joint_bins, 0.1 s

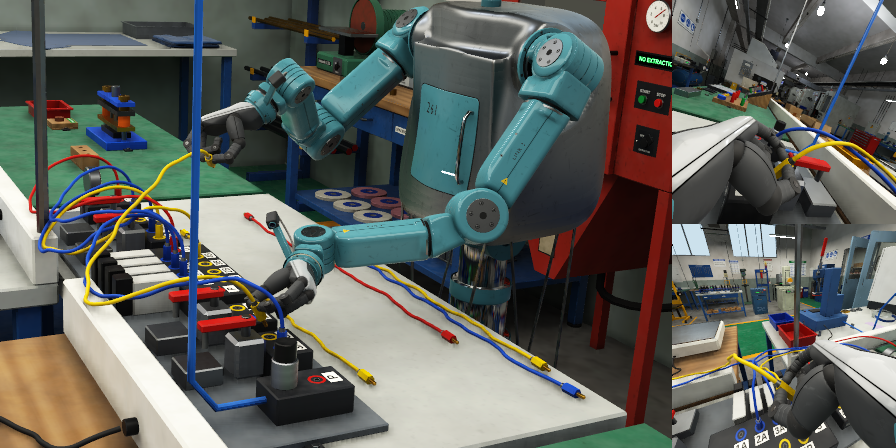R joints 49 5 -44 97 -1 -85 99, 598 -14 233, 43 52 -74, 77 -64 0, 2, tips 18 35 106, 19 58 107, 6 45 63. L joints 35 6 -26 57 -64 -68 162, 649 326 93, 91 22 -35, 17 -97 -18, 2, tips 19 -34 106, 21 -57 108, 7 -45 62. Torso joints 385. Base. Camera 1204 1595 633, -45 -85 -28, -89 46 6

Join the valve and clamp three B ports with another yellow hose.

128 128 128 128 128 128 128 0 128 128 128 128 128 128 128 128 128 128 127 129 125 128 128 131 0 128 128 128 128 128 128 128 128 128 128 128 128 128
